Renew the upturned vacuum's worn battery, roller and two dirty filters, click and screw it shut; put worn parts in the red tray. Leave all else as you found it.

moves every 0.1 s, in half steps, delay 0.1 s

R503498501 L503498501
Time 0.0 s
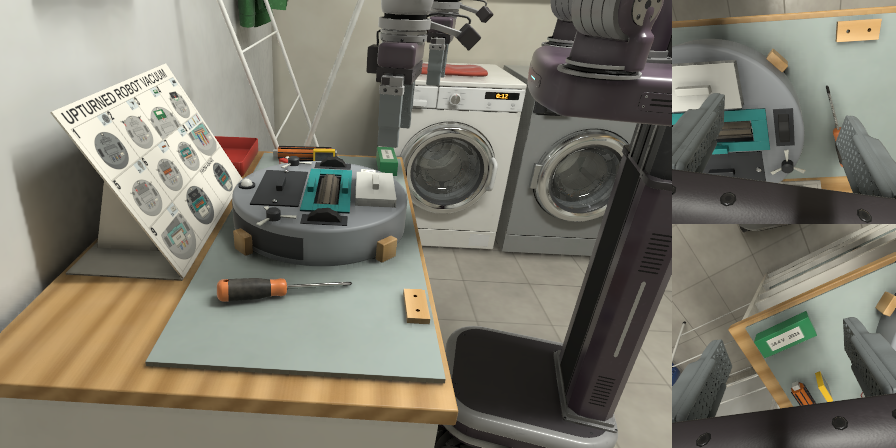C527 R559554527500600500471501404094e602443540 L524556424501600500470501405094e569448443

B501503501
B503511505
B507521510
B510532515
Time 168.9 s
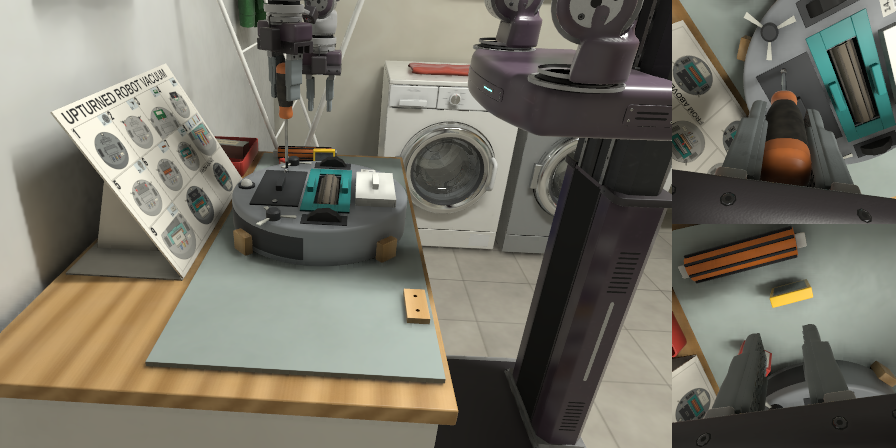C527 R493574532501600500600499495032e537462528 L479555479501600500589499454030e533462454

L502498499500382500500
L502496499501382502500
L501496497501382502500
L501498497500382500500
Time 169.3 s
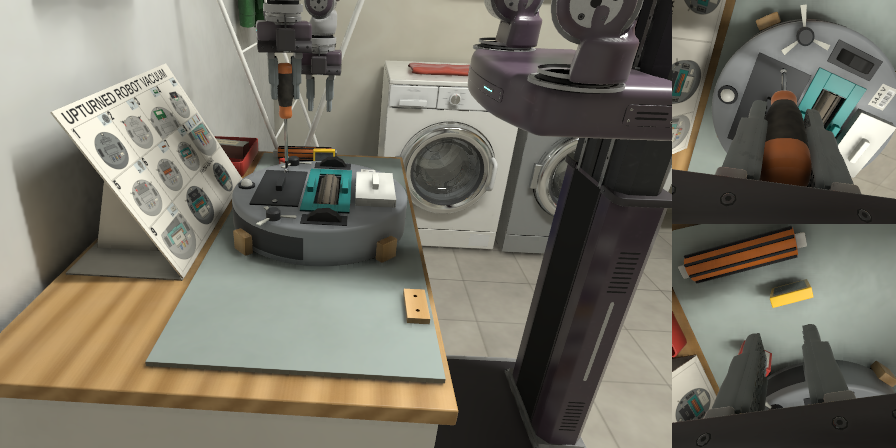C527 R493574532501600500600499495032e537462528 L478555479500600500592500539030e533462454

L501500497500390500500
L502508499500430500500
L503514498500482500500
L503510498500546500500
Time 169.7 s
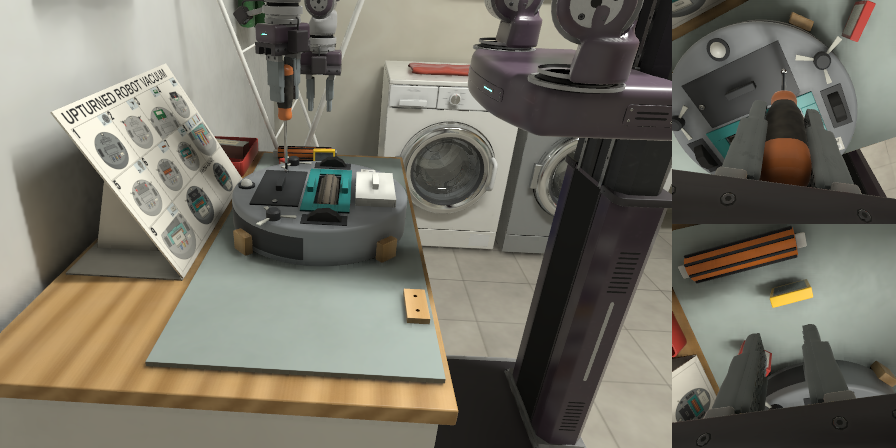C527 R493574532501600500600499495032e537462528 L478557478501600500561500579030e532463454

L504502500500594500500
L504502500500614500500
L504502500500618500500
L503502498500622500500
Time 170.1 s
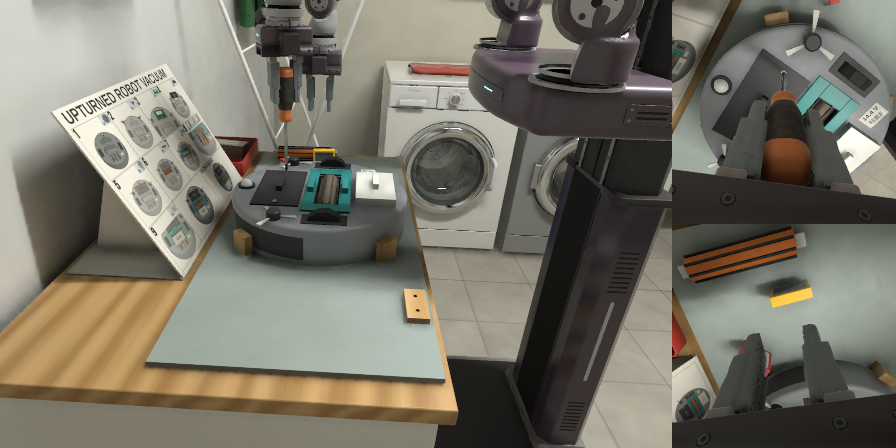C527 R493574532501600500600499495032e537462528 L479557479500600500599500516030e532463454

L503502498500622500500
L503502498500620500500
L503502498500620500500
L503502498500620500500
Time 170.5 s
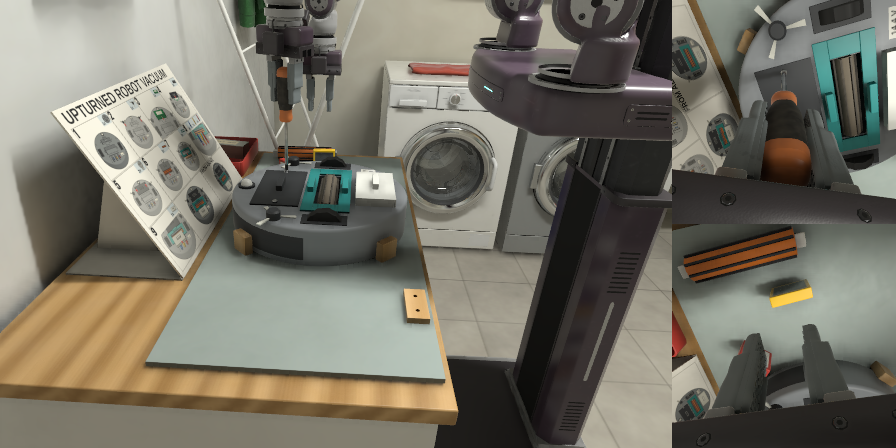C527 R493574532501600500600499495032e537462528 L479557479500600500575500433030e532463454

L503502498500620500500
L503502498500620500500
L503502498500622500500
L503502498500622500500
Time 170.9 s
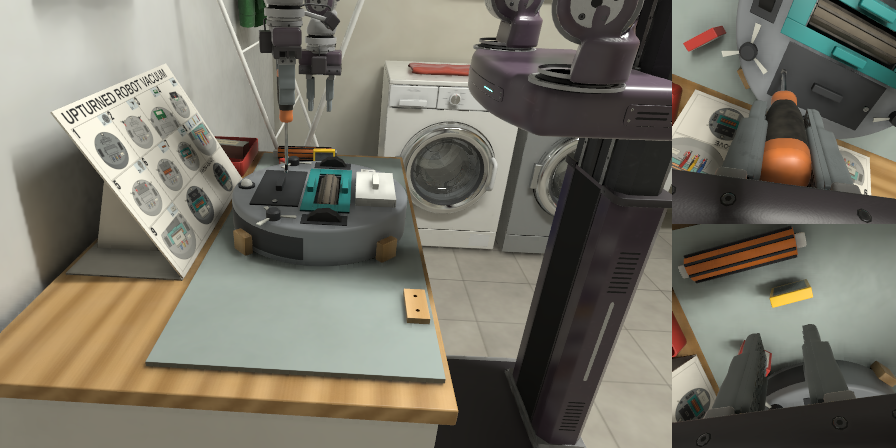C527 R493574532501600500600499495032e537462528 L479557478500600500496500400030e532463454

L503502498500620500500
L503502498500620500500
L502502499500620500500
L502502499500620500500
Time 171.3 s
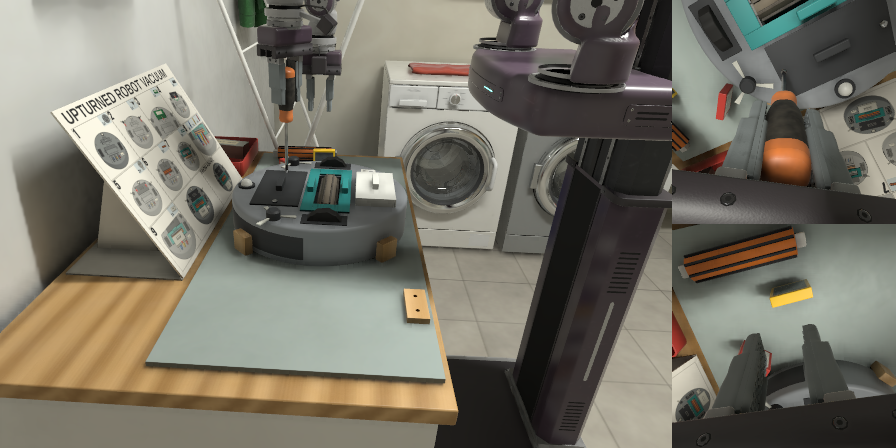C527 R493574532501600500600499495032e537462528 L479557478500600500421500439030e532462454

L502502499500620500500
L502502499500620500500
L502502499500620500500
L502502499500622500500
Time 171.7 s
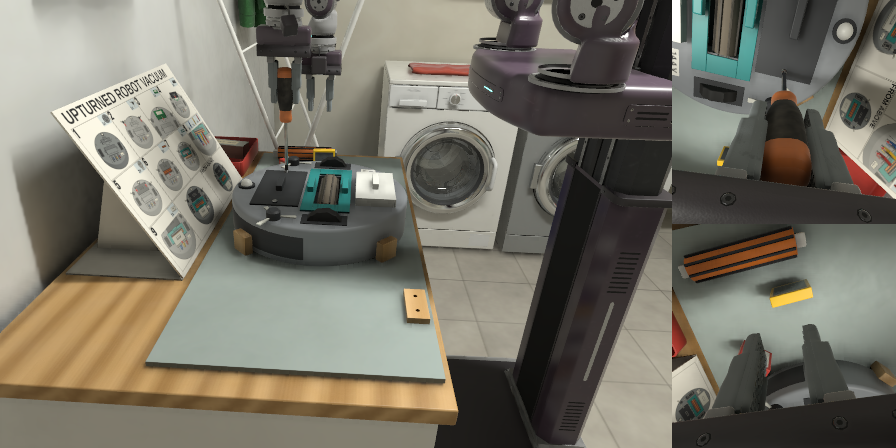C527 R493574532501600500600499495032e537462528 L479557478500600500402501522030e532463454

L502502499500614500500
L502502499500572500500
L503502498500528500500
hold
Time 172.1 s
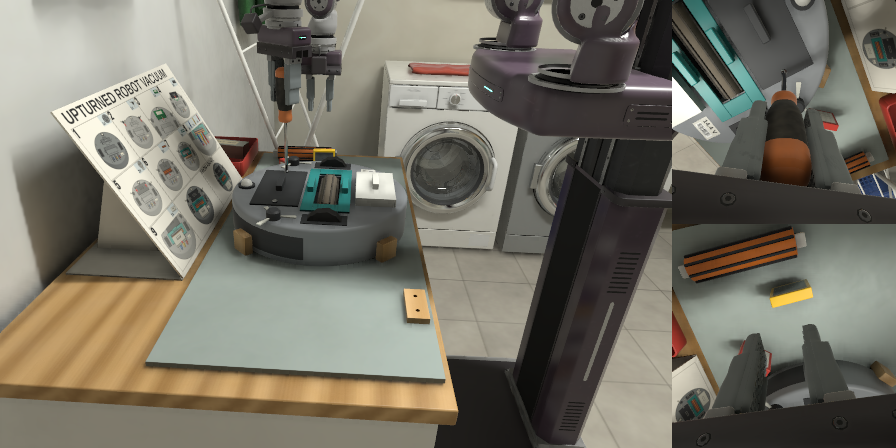C527 R493574532501600500600499495032e537462528 L478557478501600500427501569030e532463454

hold
L503494498
L503486498500492500500
L503486498500452500500
L503492498500408500500
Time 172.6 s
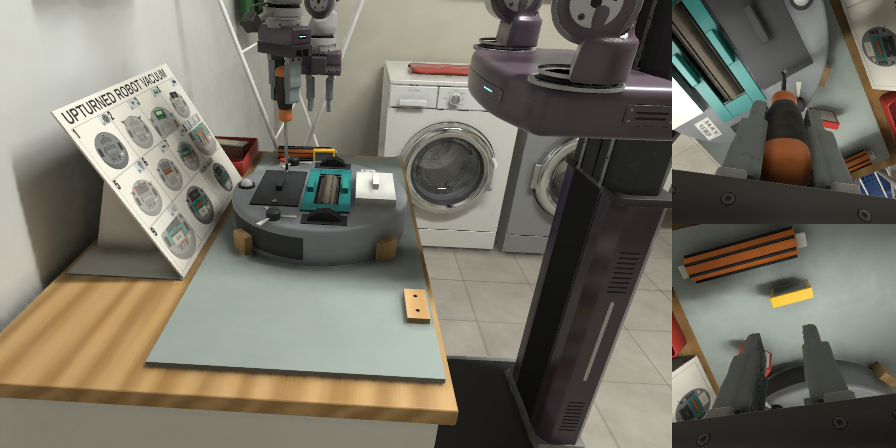C527 R493574532501600500600499495032e537462528 L479555478500600500423500564030e533462453

L503496498500386500500
L502498499500382500500
L503498501502382499500
L503498501502382499500
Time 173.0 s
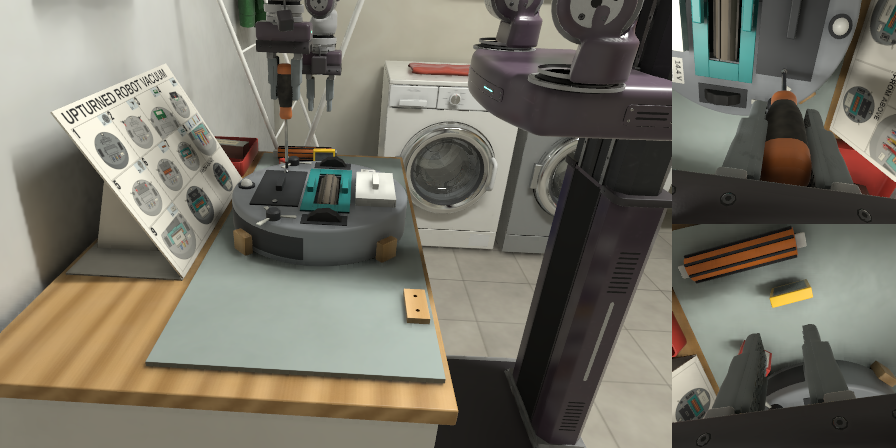C527 R493574532501600500600499495032e537462528 L479555478500600499401500487030e533462453

L503498498500382500500
L503498498500382500500
L503498501500382500500
L503496501500382500500
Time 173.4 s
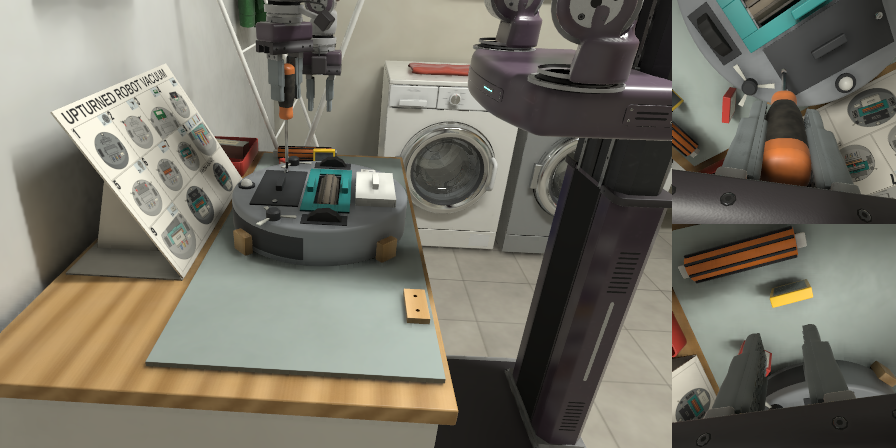C527 R493574532501600500600499495032e537462528 L479555478501600500447500415030e533462454

L503498501500382500500
L503498501500382500500
L500498500500382500500
L500498500501382502500
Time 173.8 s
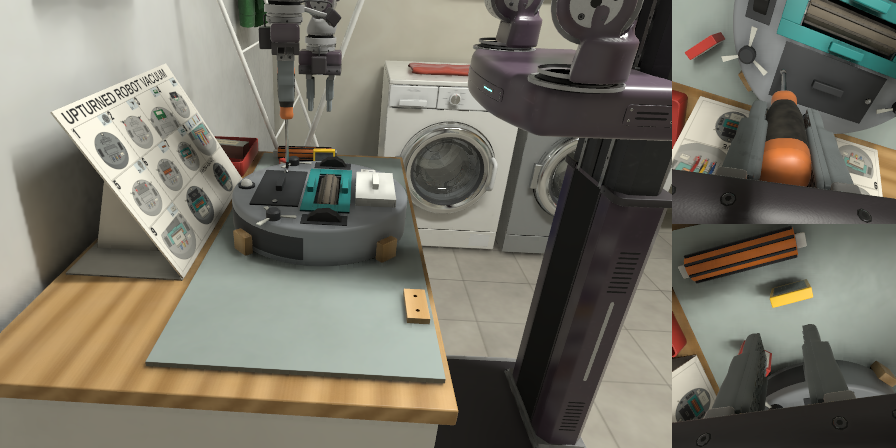C527 R493574532501600500600499495032e537462528 L479555479501600499531499405030e533462454

L502498499501382502500
L502498499500382500500
L502498499500382500500
L502498499501382502500
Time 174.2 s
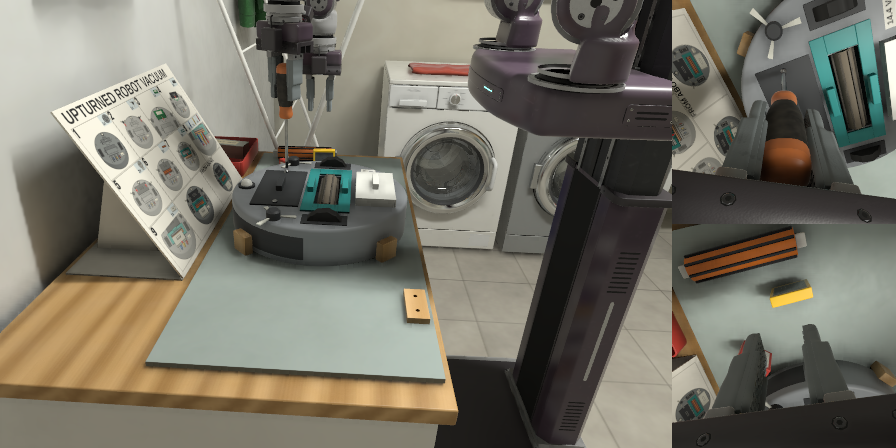C527 R493574532501600500600499495032e537462528 L479555479501600499593499464030e532462454

L501498497501382502500
L501498497500382500500
L501498497500382500500
L502498499500390500500
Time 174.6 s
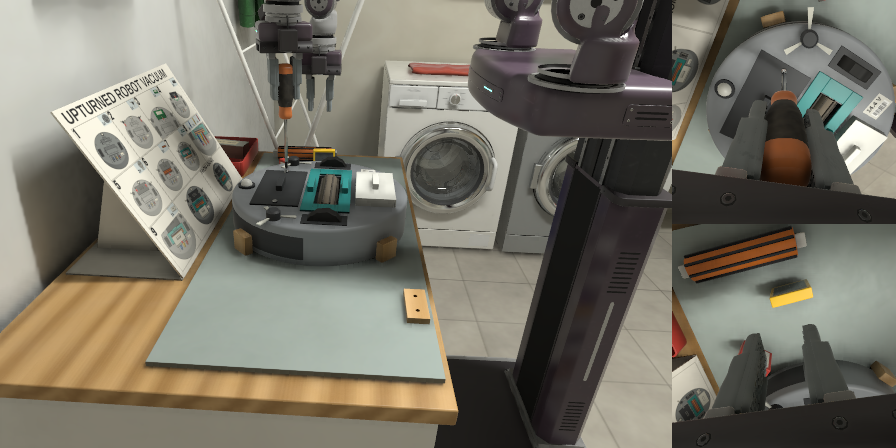C527 R493574532501600500600499495032e537462528 L478555479501600500588499548030e532462454

L503506498500430500500
L503514498500482500500
L502510499500540500500
L502504499500584500500
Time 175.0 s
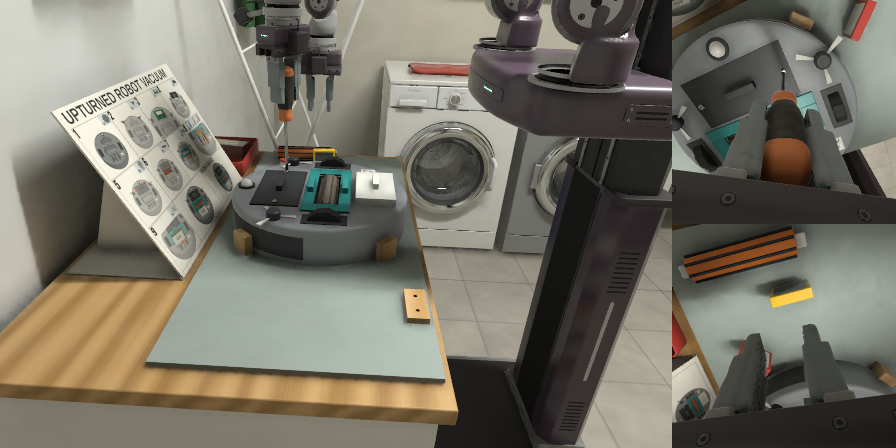C527 R493574532501600500600499495032e537462528 L478557479501600500565500576030e532463454

L504502500500606500500
L504502500500612500500
L503502498500612500500
L503502498500612500500
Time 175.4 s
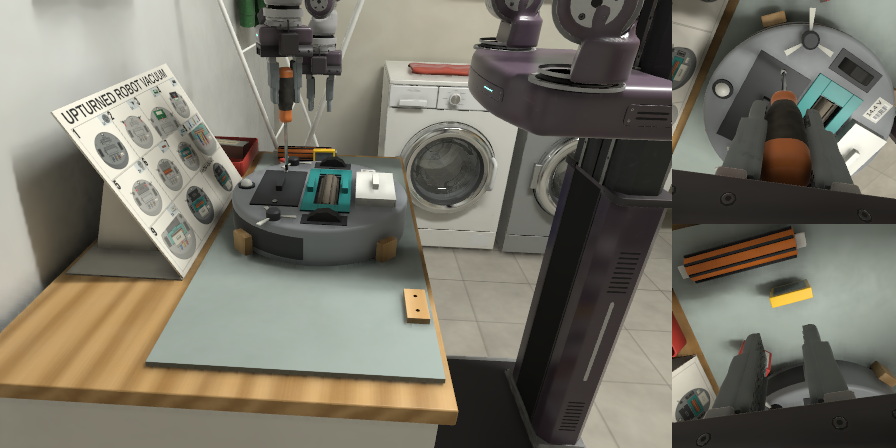C527 R493574532501600500600499495032e537462528 L479557479501600499599499510030e532463454

L503502498500612500500
L503502498500612500500
L503502498500612500500
L503502498500612500500
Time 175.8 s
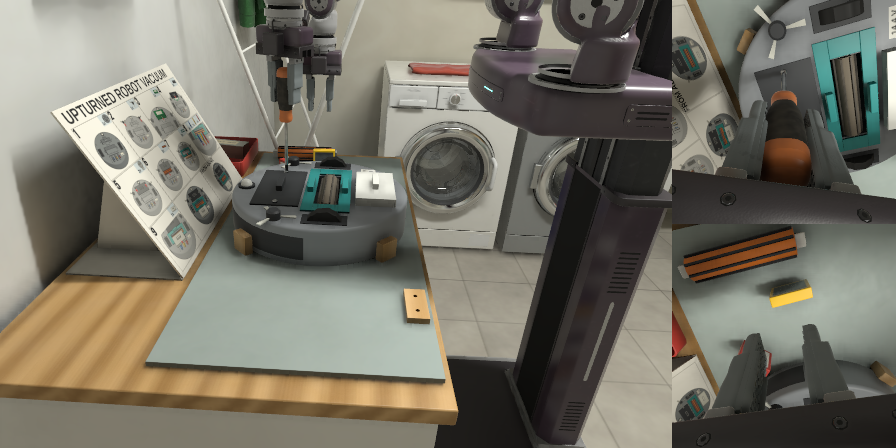C527 R493574532501600500600499495032e537462528 L479557479500600500576499435030e532463454

L503502498500612500500
L503502498500612500500
L503502498500612500500
L503502498500612500500
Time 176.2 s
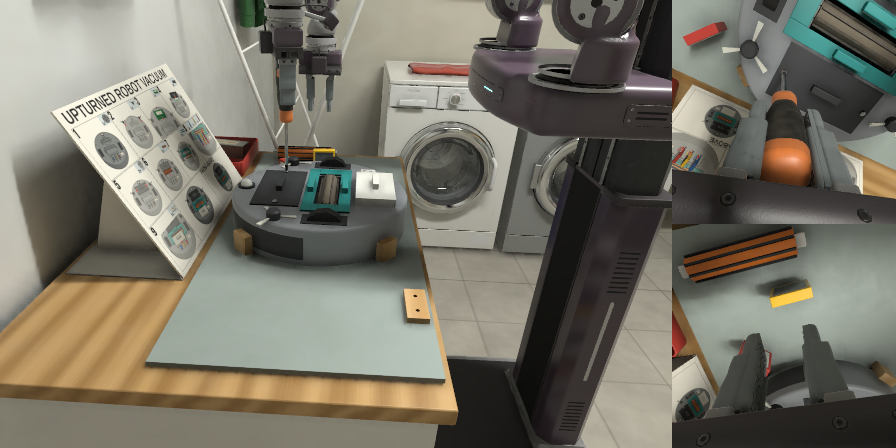C527 R493574532501600500600499495032e537462528 L479557478500600500504500400030e532463454

L503502498500612500500
L502502499499604498500
L502502499499566498500
L503502498500526500500
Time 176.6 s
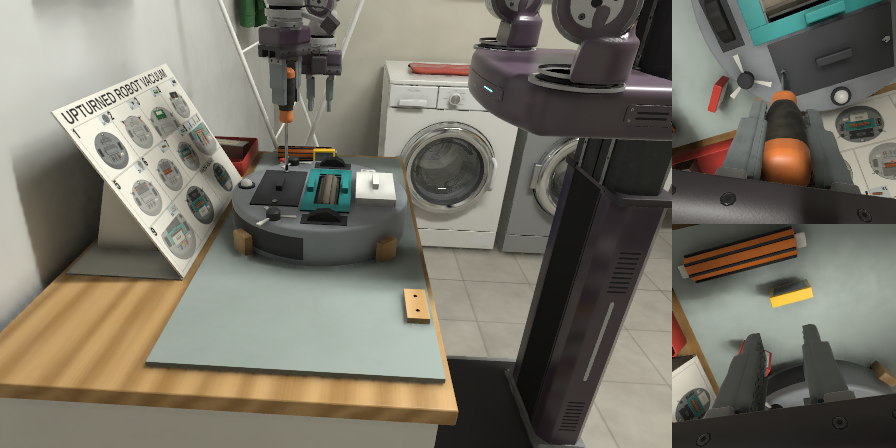C527 R493574532501600500600499495032e537462528 L479557478501600499435500424030e532463454

hold
hold
L502494499
L502486499499494498500
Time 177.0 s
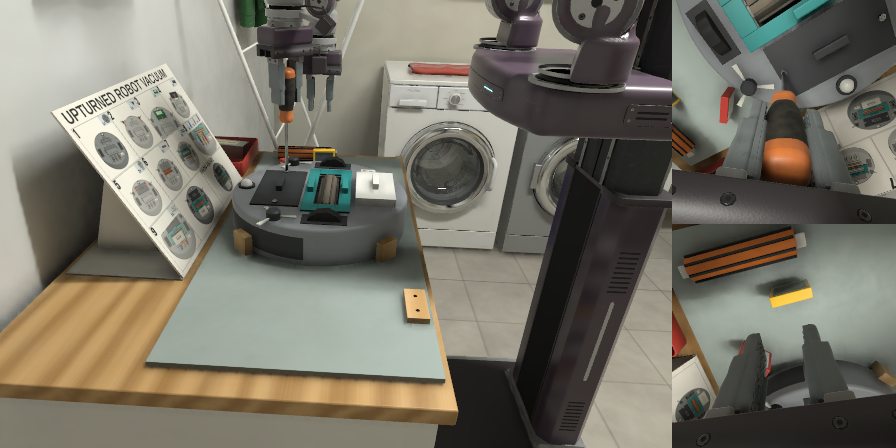C527 R493574532501600500600499495032e537462528 L479557478500600500431500428030e533462454

L502486499500456500500
L504492500500414500500
L504496500502394499500
L501496502500392500500
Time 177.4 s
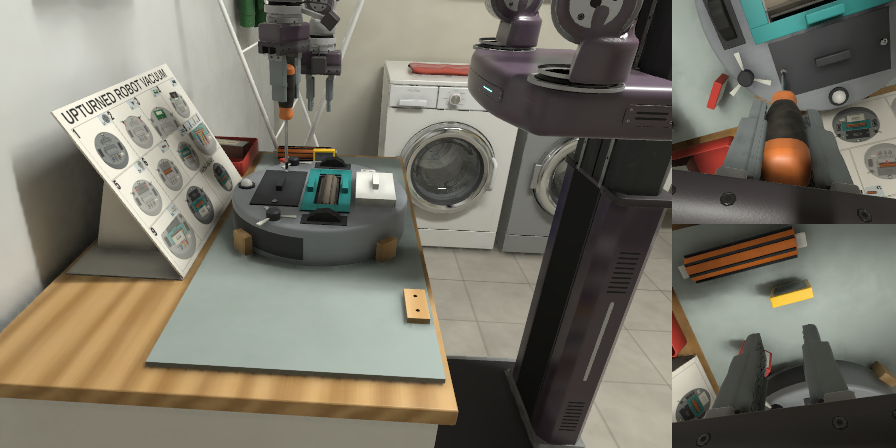C527 R493574532501600500600499495032e537462528 L479555478501600499467500406030e533462454

L500498500500390500500
L502498499500390500500
L502498499501390502500
L502498499501390502500
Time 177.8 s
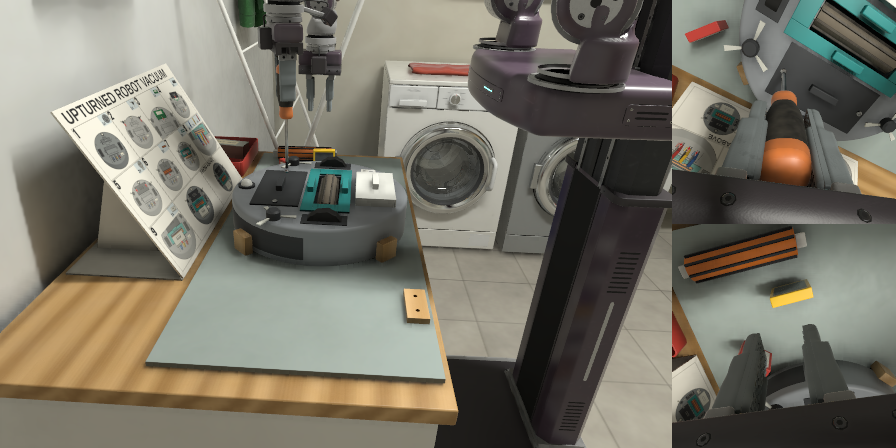C527 R493574532501600500600499495032e537462528 L479555479501600499546499411030e533462454

L502498499500390500500
L502498499500392500500
L500498500500390500500
L502498499501390502500
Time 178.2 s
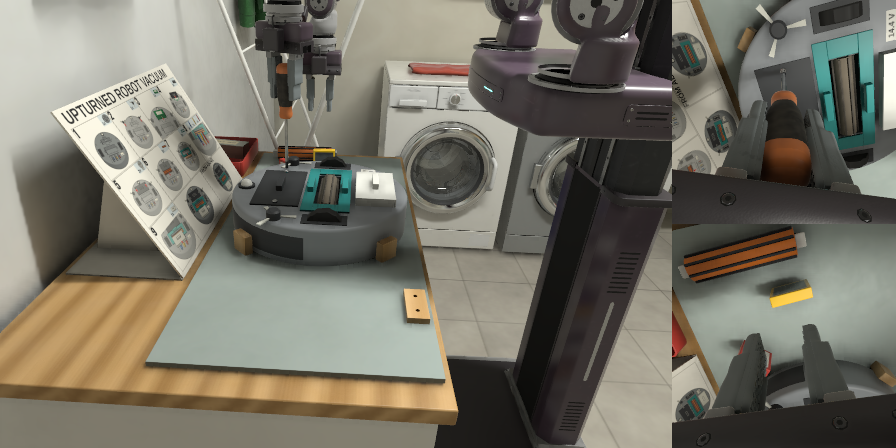C527 R493574532501600500600499495032e537462528 L479555479501600499596499472030e533462454

L501498497501390502500
L501498497500390500500
L502498499500392500500
L502500499500398500500
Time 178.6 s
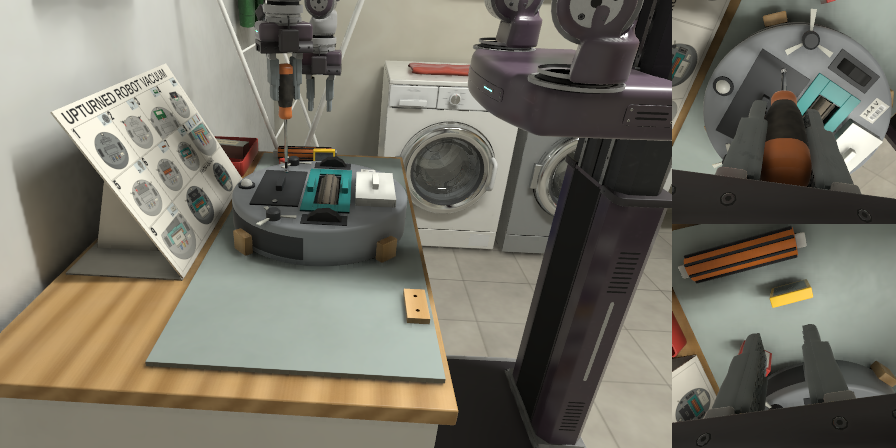C527 R493574532501600500600499495032e537462528 L478555479501600500586499551030e532462454

L502506499500434500500
L503512498500484500500
L503510498500546500500
L503504498500594500500
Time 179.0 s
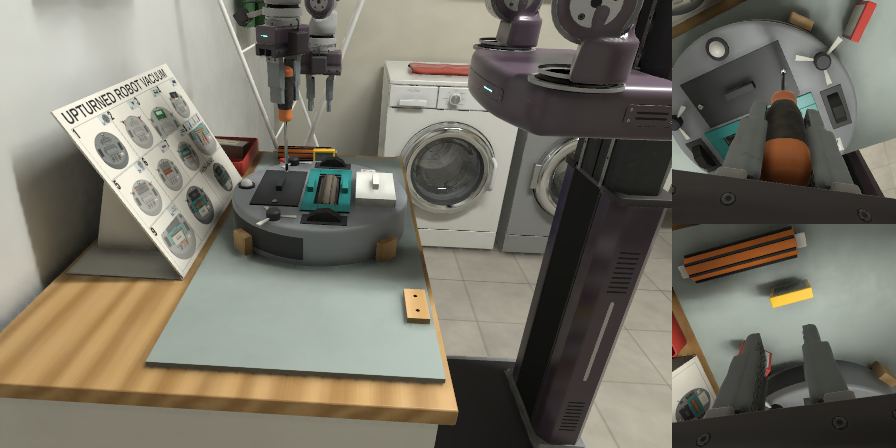C527 R493574532501600500600499495032e537462528 L478557479501600500565500576030e532463454

L503502498500616500500
L503502498500622500500
L503502498500622500500
L503502498500622500500
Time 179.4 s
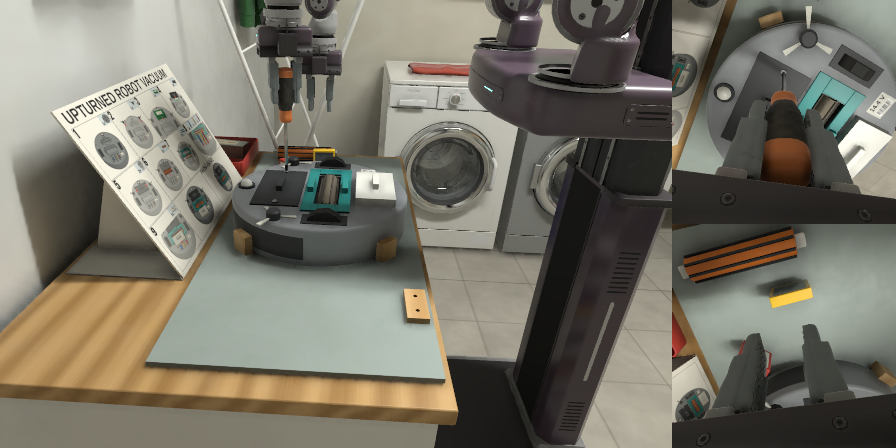C527 R493574532501600500600499495032e537462528 L479557479501600500600499502030e532463454

L504502500500622500500
L504502500500622500500
L503502498500622500500
L503502498500622500500
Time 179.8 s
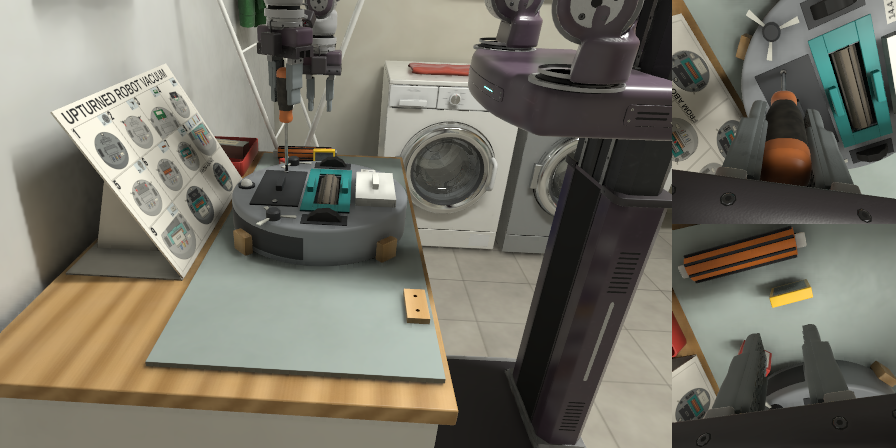C527 R493574532501600500600499495032e537462528 L479557479501600499565499424030e532463454

L503502498500622500500
L503502498500622500500
L503502498500622500500
L503502498500622500500
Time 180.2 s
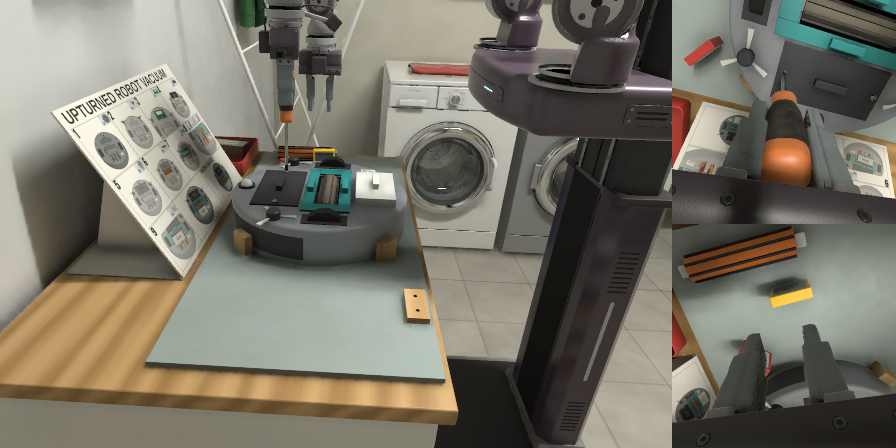C527 R493574532501600500600499495032e537462528 L479557478500600500482500402030e532463454

L502502499500622500500
L501502497499622498500
L501502497499622498500
L503502498500614500500
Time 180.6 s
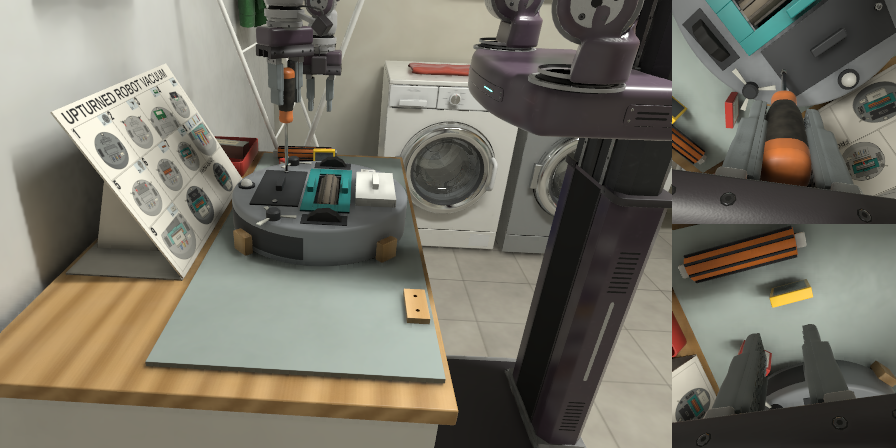C527 R493574532501600500600499495032e537462528 L479557478501600500412500453030e532463454

L503502498500574500500
hold
hold
hold
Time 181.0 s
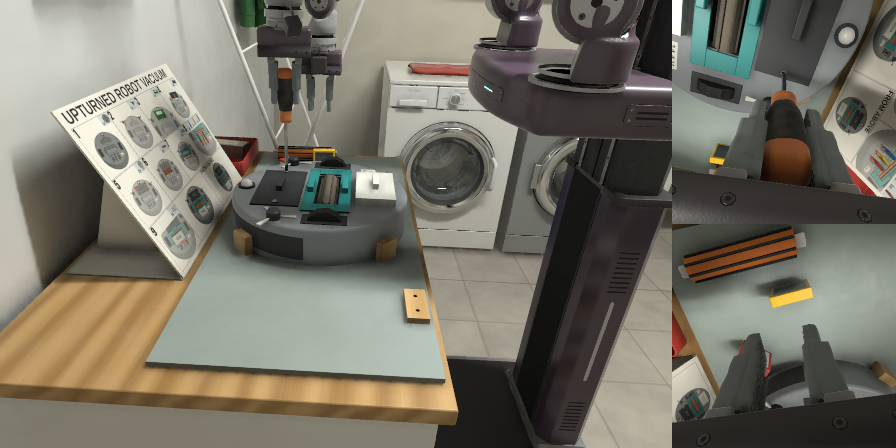C527 R493574532501600500600499495032e537462528 L479557478500600500400500494030e532463454

L503502498500548500500
L503502498500594500500
L502502499500612500500
L502502499499608498500
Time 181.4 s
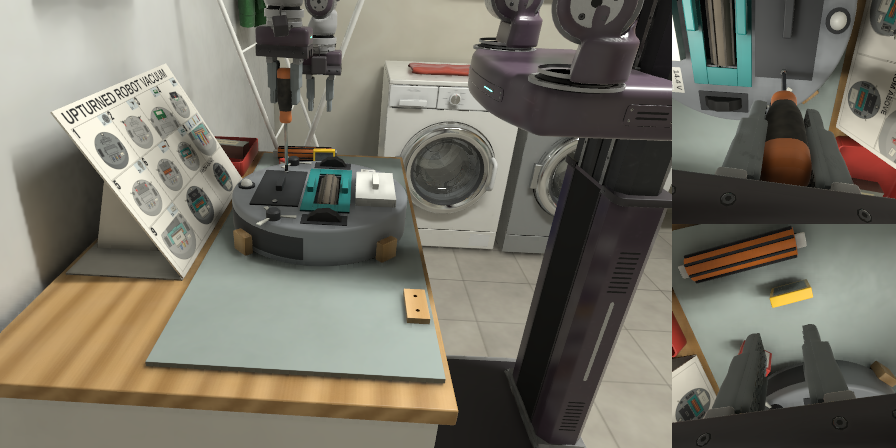C527 R493574532501600500600499495032e537462528 L479557478500600500407500536030e532463454

L502502499499570498500
L503502498500528500500
hold
hold
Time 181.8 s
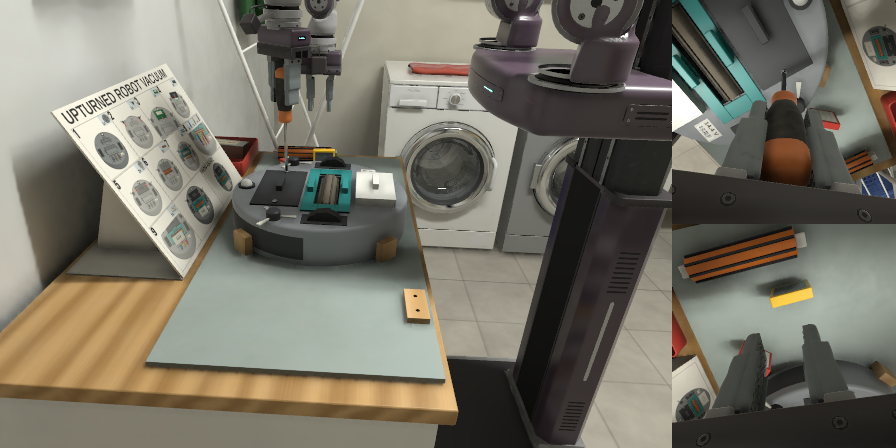C527 R493574532501600500600499495032e537462528 L478557478500600500428500569030e532463454

R510486472488500508520 L503502498500490500500
R522474445477500512500 L503500498499478498500
R533466429469500515500 L503492498500482500500
R534462424464500514500 L503480498
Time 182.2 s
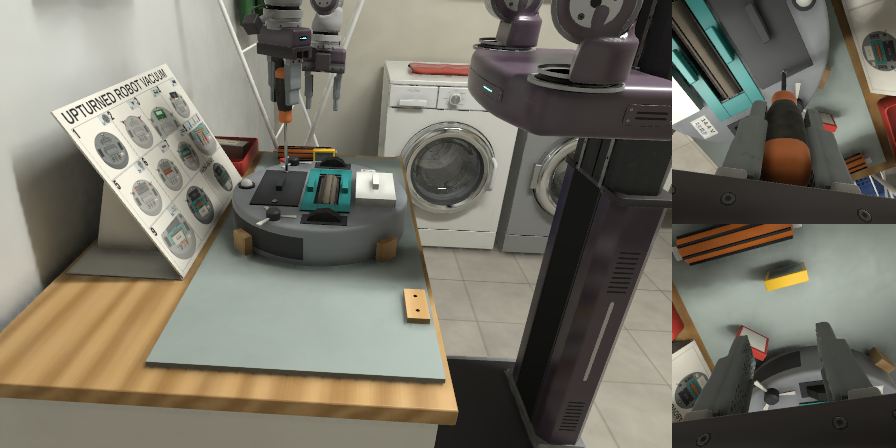C527 R496571525495599489600504495052e543457527 L478557478500600499422501562030e532463454

R535460421462500510500 L505460497502494499500
R535460421459498507500 L512448497506486501500
R535458421460498504500 L532454494514460500500
R534458424459498503500 L550466489523434499500
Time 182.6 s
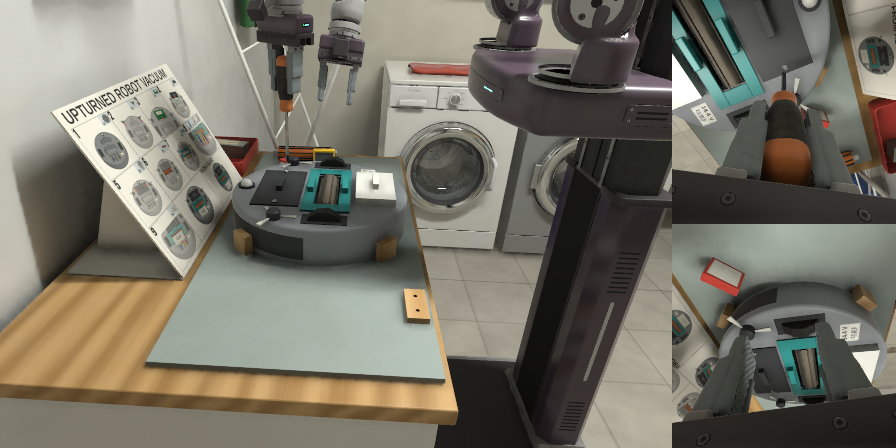C527 R504563509489592463599509494052e553453526 L480549478500600503416498555030e537456451

R536458422458496498500 L558482487528422496500
R537460424461496494500 L558496487531420489500
R534462431461494492500 L555506489531422482500
R530466440466494491500 L552508488531424478500
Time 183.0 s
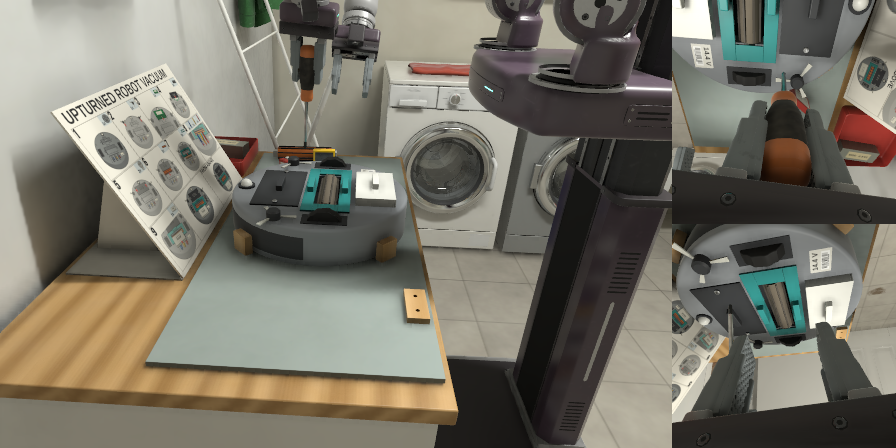C527 R512555493492579439600505494052e556452525 L492546476496597523400496500030e546448443

R520478464478496495500 L550510489530426473500
L551512491530426469500
R505498497496500498500 L551514491531428463500
R502498499499500498500 L548514490530430457500
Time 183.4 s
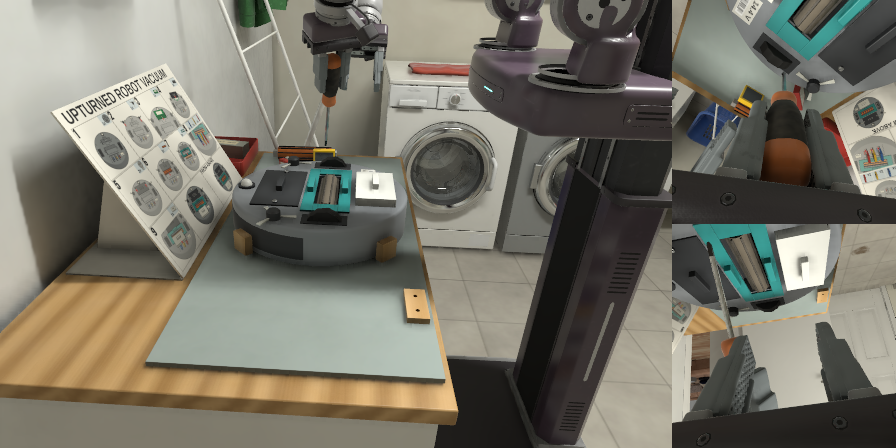C527 R515551487497571430600500496052e556453525 L502549474497591542417521449030e550446437

L543516494529434453500
L540518496527438449500
L537518495524444449500
L531514497520454454500
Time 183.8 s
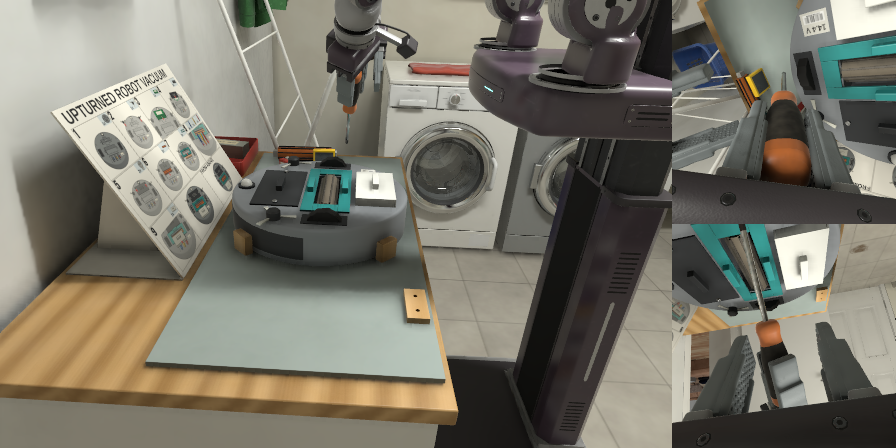C527 R514551487497571429600500496052e556453525 L511553473502580560462556427030e547449432

L521508499512474474500
L509502499503492491500
hold
L503498501500500500500
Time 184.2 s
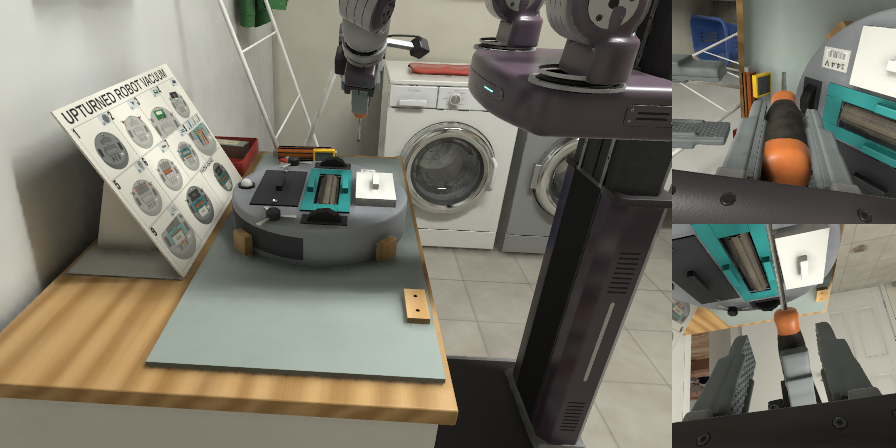C527 R515551487497571430600500496052e556453525 L514554473505574567485566427030e545451431

hold
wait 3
R503500498
hold
hold
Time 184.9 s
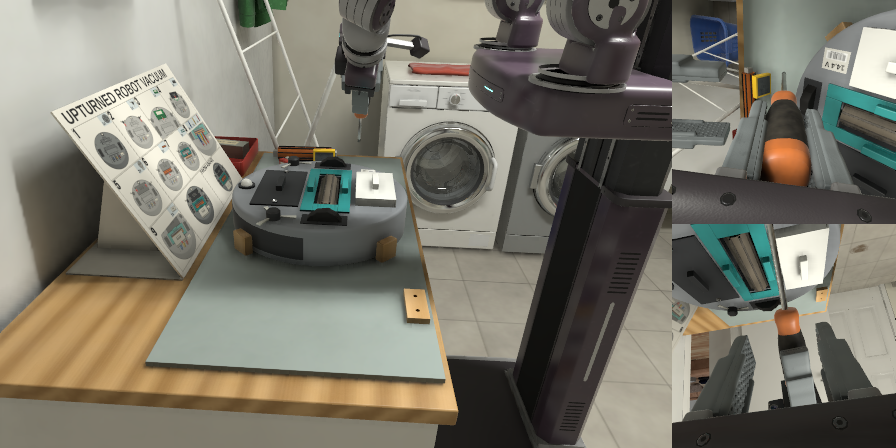C527 R515551486497571430600500496052e556453525 L514554473505575567485566427030e545451431

hold
R502510485
R503522467
R503532460
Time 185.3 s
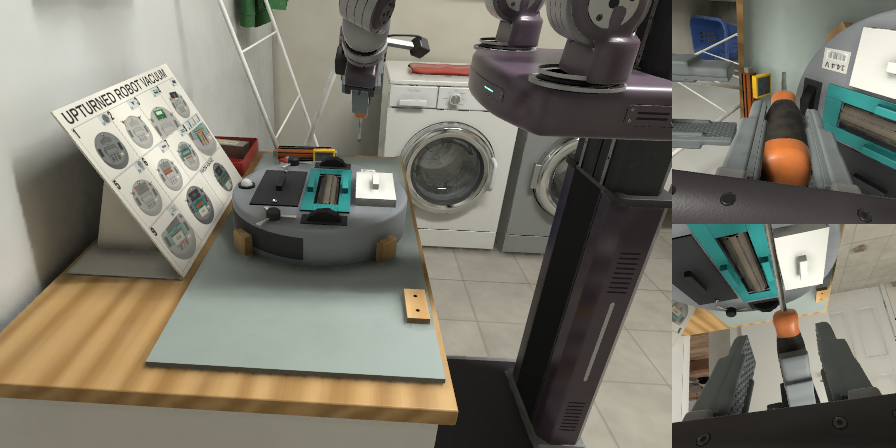C527 R515554483497571430600500496052e555454524 L515554473505575566485566427030e545451431

R502534458
R500532462 L502498499
R499528469
R501516483
